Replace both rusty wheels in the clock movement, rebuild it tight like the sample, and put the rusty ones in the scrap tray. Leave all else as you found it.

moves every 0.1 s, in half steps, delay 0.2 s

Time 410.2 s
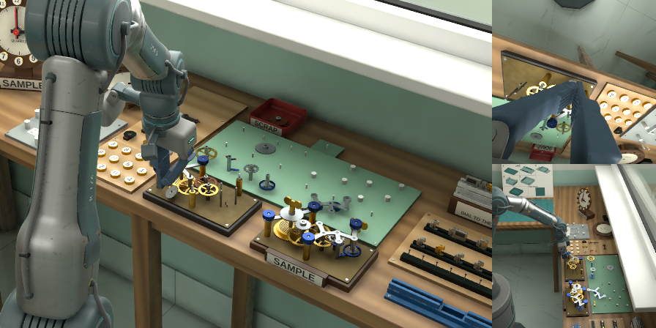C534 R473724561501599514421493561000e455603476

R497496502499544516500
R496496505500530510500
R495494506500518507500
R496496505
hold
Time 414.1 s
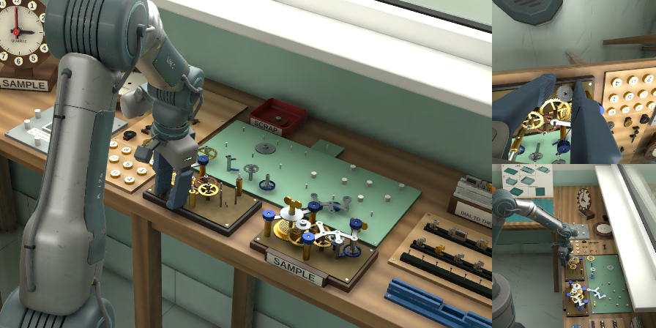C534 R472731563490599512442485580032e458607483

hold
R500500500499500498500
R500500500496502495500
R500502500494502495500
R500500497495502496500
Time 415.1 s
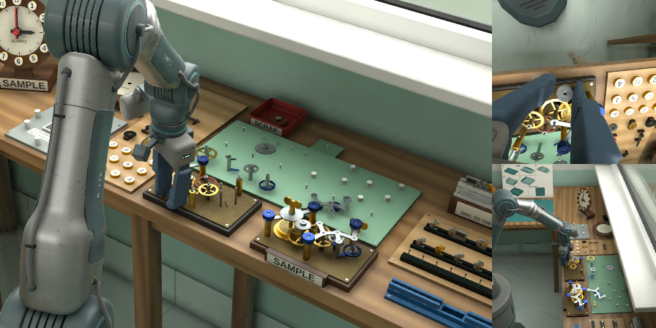C534 R472731563494599508442489581032e458607485

hold
hold
R500498497500500500496
hold
hold
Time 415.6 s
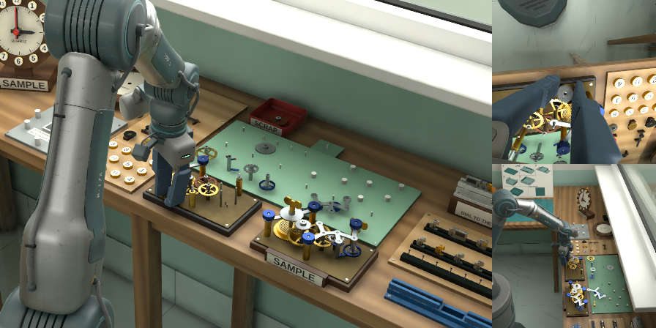C534 R472732563494599508442490581025e458608485

hold
R499496498
R496494498
R495492496
R496492495
R498488497
R498486497
R499484498
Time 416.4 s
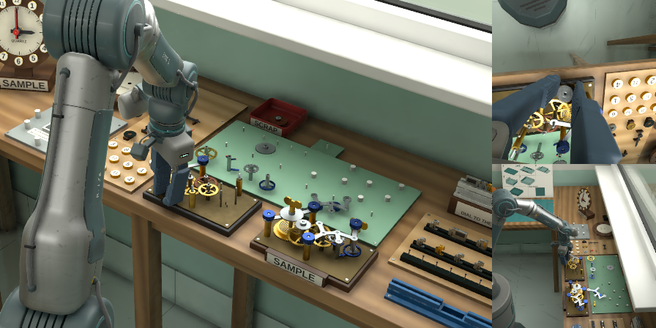C534 R471731563494599508442490581025e458607484

R500486497
hold
hold
hold
hold
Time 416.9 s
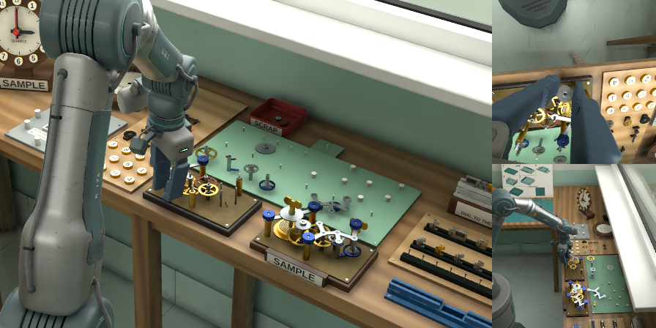C534 R471728563494599508442490581025e457606483

hold
R499488498
R499478498
R499468498
R503466498500498500500
R517468500499484498500
R534474499498466497500
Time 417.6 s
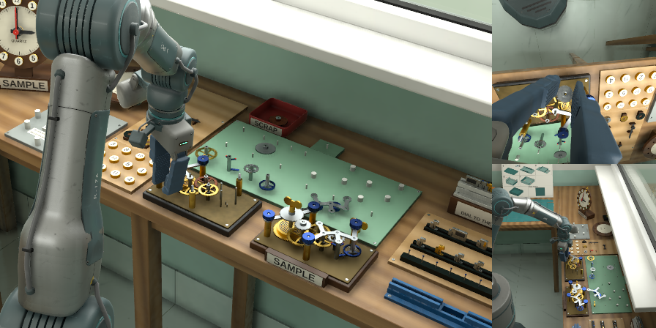C534 R471723563494599508442490581025e457605481

R554478499499450496500
R570482500499438496500
R580486500498430497500
R586488501498426497500
R590488500498424497500
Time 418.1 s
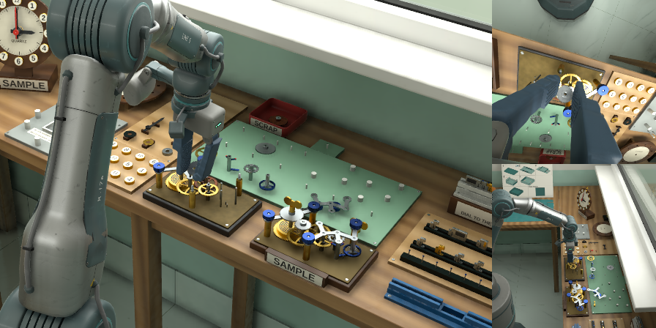C534 R484718563493600505414492550025e460606481

R590490500498422497500
R590496500498422497500
R588502501499422498500
R587512502498422501500
R581524502498424501500
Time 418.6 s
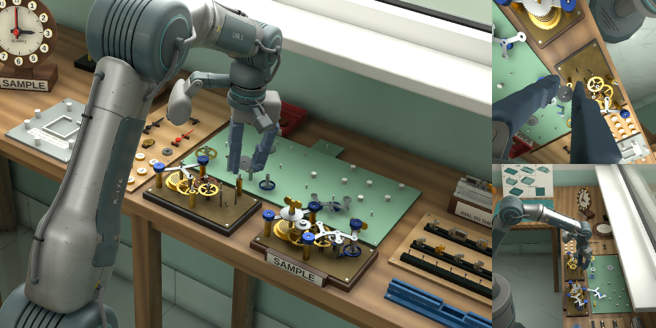C534 R511716564493600498404493474025e473613488

R570538500498428501500
R554544499498434501500
R540540500498448501500
R529530498498462501500
R513514498500480500500
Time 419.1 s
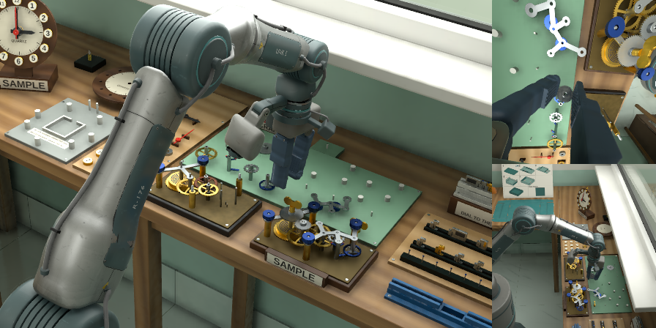C534 R527725565493599492435489425025e483621495

R502502499
hold
hold
hold
hold
hold
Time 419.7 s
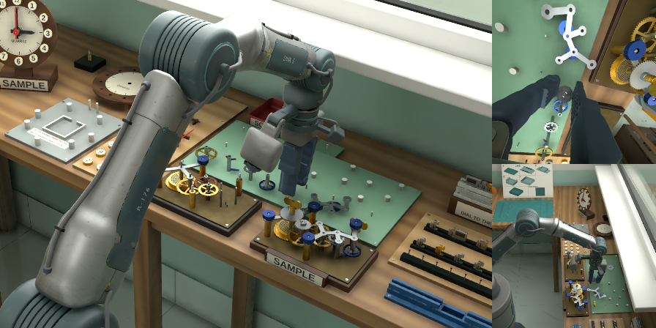C534 R530728564494599491445489417025e486624498

R499498498500498500500
hold
R499506498
R497516500
R497518500
R497516500
R499510498
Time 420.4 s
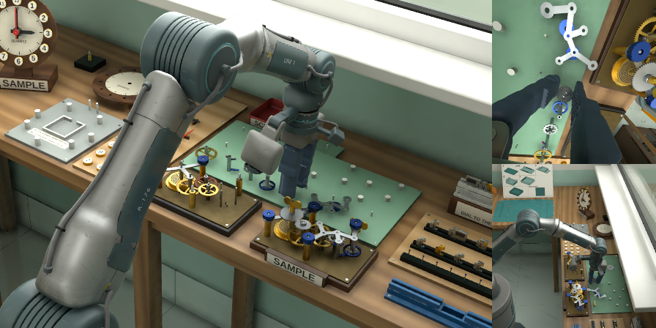C534 R530730564493599491445489417025e486625498

R499506498
R499502498
R497500500500500497510
R497498500500500497507
R497496500500500500500
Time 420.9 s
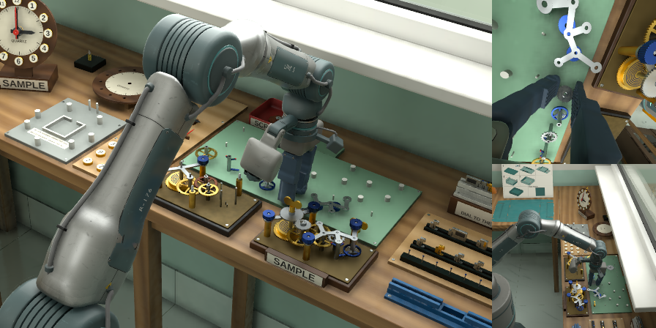C534 R530734564494599491445489417025e487626499

R499498498
hold
hold
hold
hold
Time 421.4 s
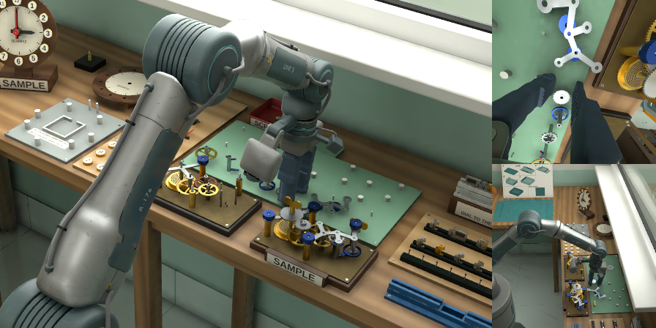C534 R530734565494599491445489417032e487626499

hold
R498490497
R496484495
R496480495
R498478497
R496474498
R493472498502498499500
R482468496510488500500
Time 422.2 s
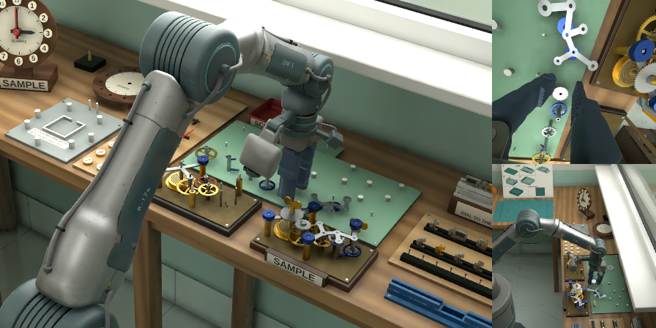C534 R530731564494599491445489417032e486625498

R467462492518476501500
R442460486526464501500
R422462483532456499500
R407470480536450495500
R400478477537446492500
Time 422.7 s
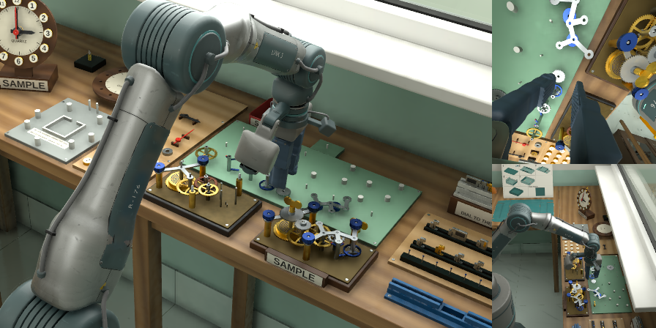C534 R521721562494600505464503407032e476612485

R407492480536450491500
R420504483530458490500
R439510486523468490500
R457510490517478492500
R475506494508488497500
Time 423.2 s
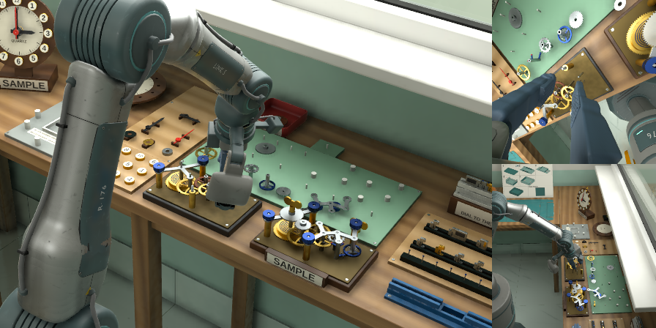C534 R499719558494595532504532405032e464602470

R490500497503496500500
R499498498
hold
hold
hold
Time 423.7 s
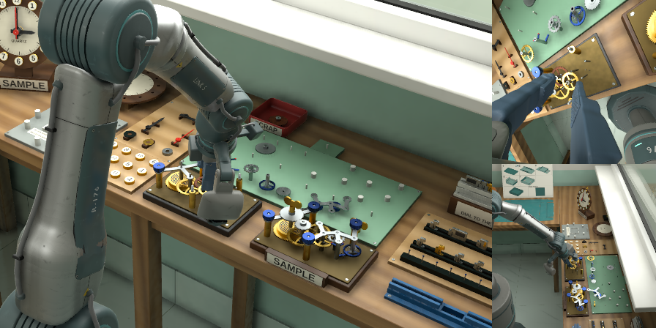C534 R493720556493592539515539409032e462601466

hold
R499502498
R499508498
R499520498
R499528498
R499532498
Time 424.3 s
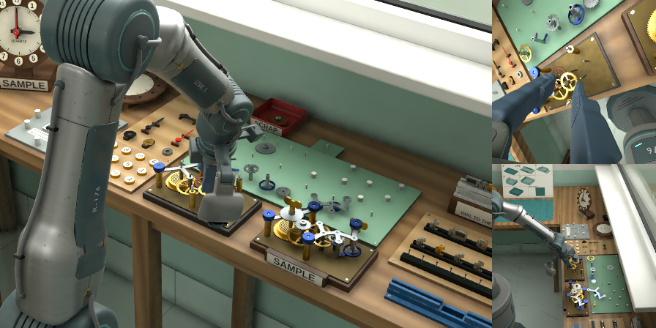C534 R494722556493592538515539409032e462601467

R499528498
R499520498
R499512498
R500504503
R499500506500500500496
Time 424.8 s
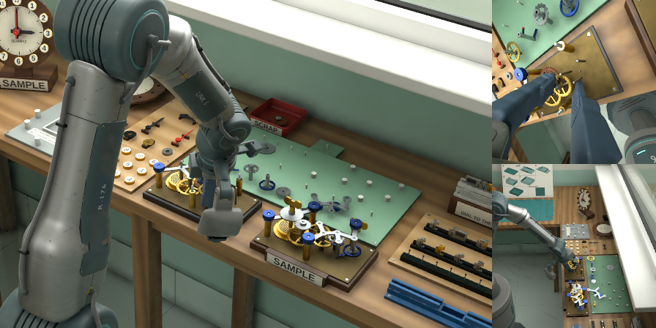C534 R493730556493592538515539409032e464603471

R498498507
R496500508
hold
hold
R498500501499500498496
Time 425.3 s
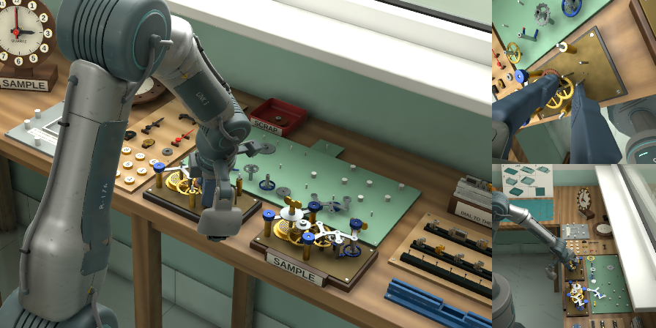C534 R493730558493592539515539409028e465603473

hold
R499502498497500500491
hold
R499502498500500500500
hold
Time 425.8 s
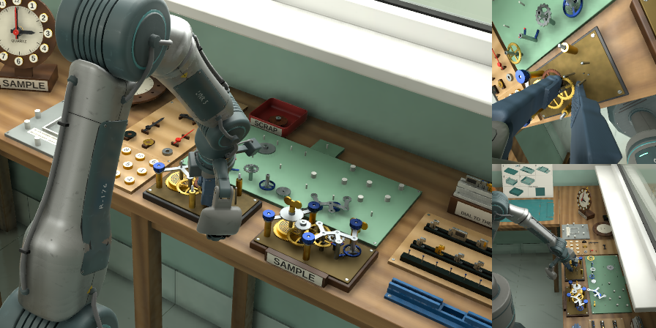C534 R493730558493592538515539409023e465603473

R499500498500500500492
hold
hold
R499492498
R499484498
R499474498
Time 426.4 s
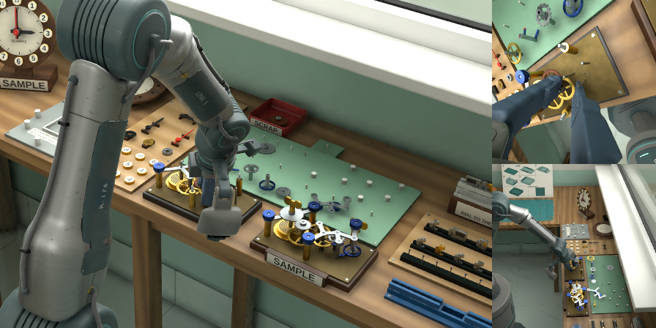C534 R493730558493592539515539409022e465603473

R499470498
R499466498
R499464498
R499464498
R500470500
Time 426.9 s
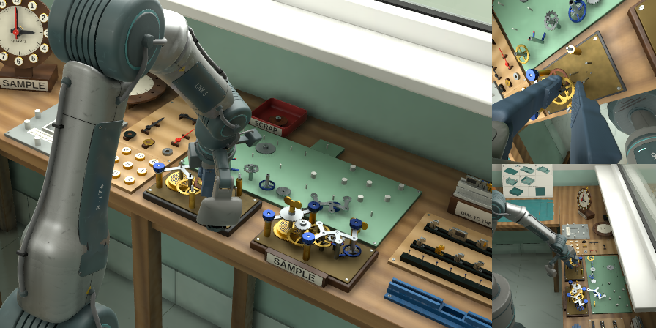C534 R493724558493592538515539409022e463602470

R508482517500506500500
R519494538498514501500
R529502558497520500500
R534502569499526498500
R538500581502530499500
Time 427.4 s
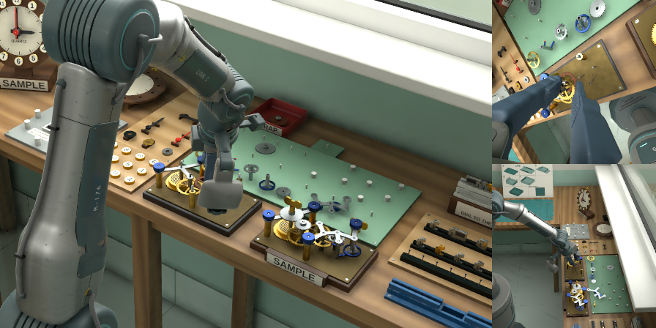C534 R496719564496593538509538408022e464603473

R542502589502532499500
R543506590502532499500
R542512586502532499500
R536522571504528499500
R528528557504524499500
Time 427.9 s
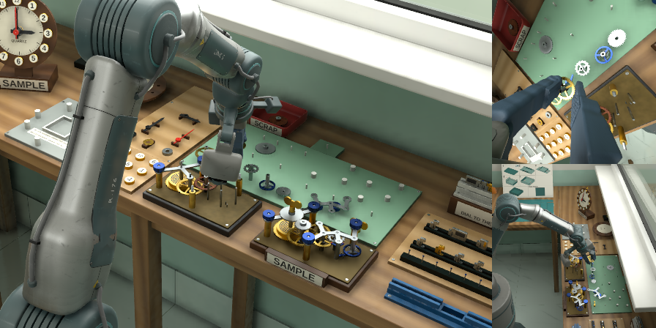C534 R506720584506593536486537408022e468610486

R520528540503520498500
R513522528502514499500
R507512512
R501502502502502499500
hold
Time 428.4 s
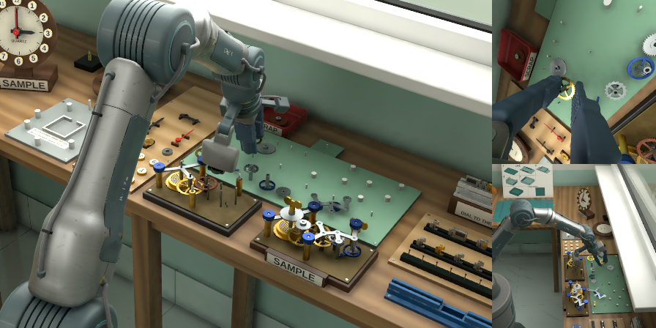C534 R513728599514592536467538414022e472620500

R499496498
hold
hold
hold
R499502498
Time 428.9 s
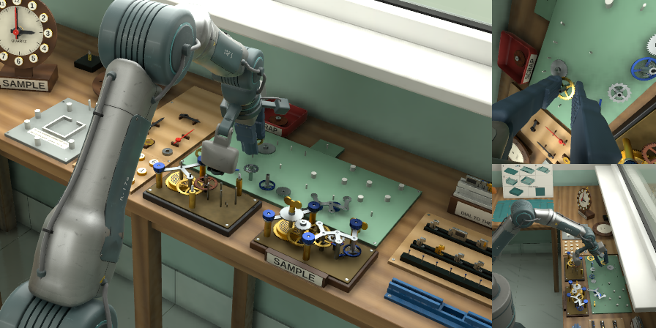C534 R513728600514592536466539414022e472620500

R499506498
R499508498
R499506498
R499506498
R499506498
hold
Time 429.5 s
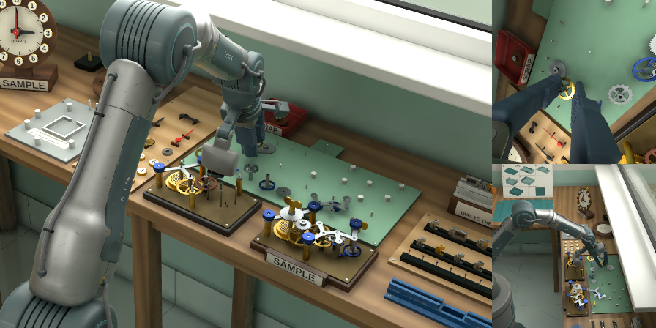C534 R513730600514592536466539414022e472621501

hold
hold
hold
R499502498
R499508498
hold
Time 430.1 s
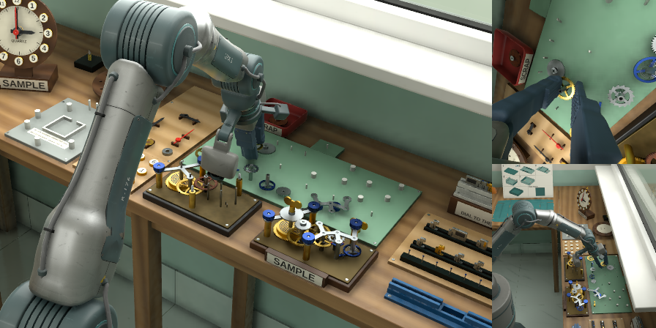C534 R513731600514592536466539414022e473621501

R499500498500500500514
hold
hold
hold
hold
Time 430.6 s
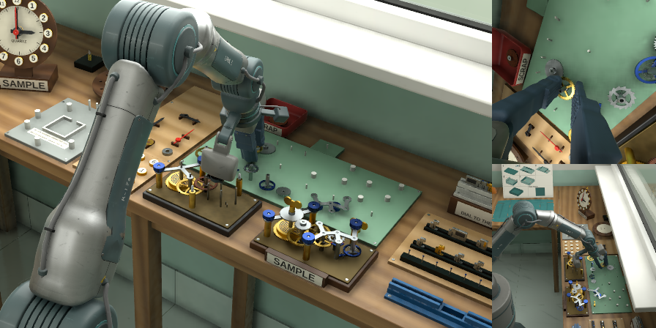C534 R513733600514592536466539414028e473622502

hold
R496496491
R492494483
R495488486
R498482494
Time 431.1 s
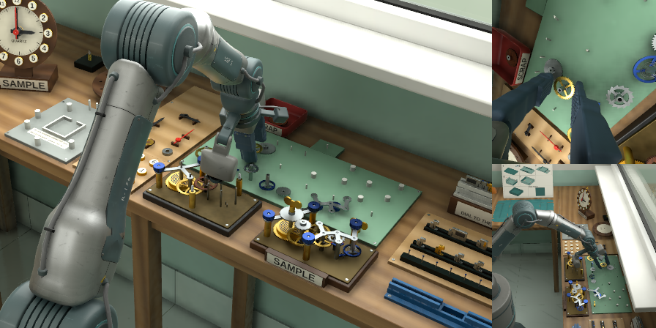C534 R513732598514592536466539414036e472620500

R500476497
R499472498501502502500
R499476498502516509500
R496484495502532516496
R496486491502548523500
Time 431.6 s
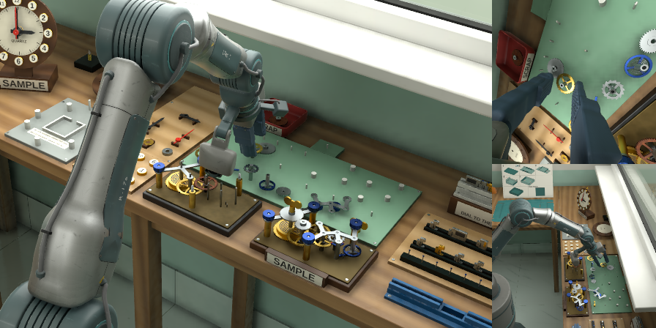C534 R512727597514592536461538416036e471618498

R493484488503558528500
R492482486504566529500
R492484483504570532500
R491484482502572533500
R492484483501572532500
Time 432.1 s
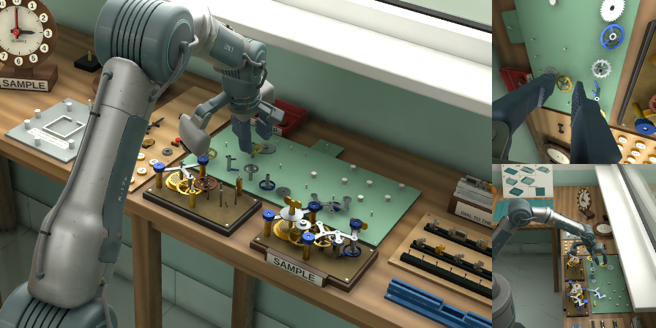C534 R511724594509594532416524452032e471617496

R490486483500572530500
R488486481497572530500
R488486481497572530500
R491486482499572528500
R490488480496574528500
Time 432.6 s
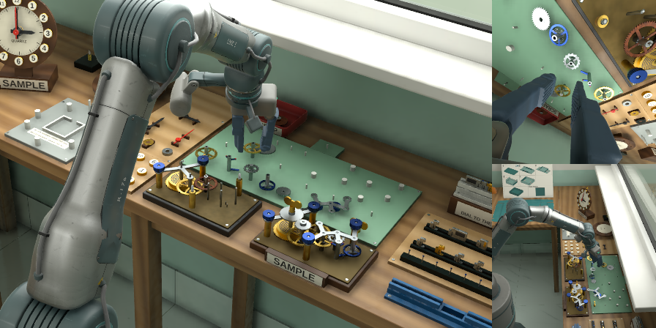C534 R509720590502596527402497518032e471616494

R490488480495574526500
R490490480495574526500
R490490480492574526500
R489490478492572526500
R487490480491572524500
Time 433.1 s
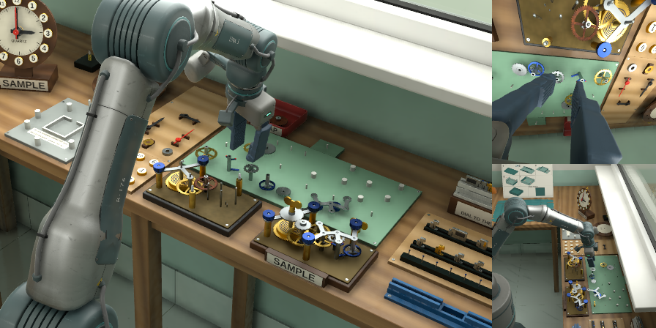C534 R506718585496597523439479577032e472614492

R489492478490574523500
R489494478488574521500
R489496478488574521500
R489496478487574522500
R489500478486574521500
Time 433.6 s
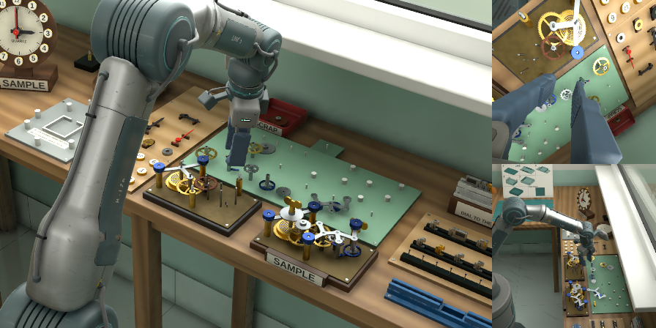C534 R504716580490598519500481598032e472613490

R489502478484574519500
R489502478484574519500
R489504478482574519500
R489506478482574519500
R488508481480574517500
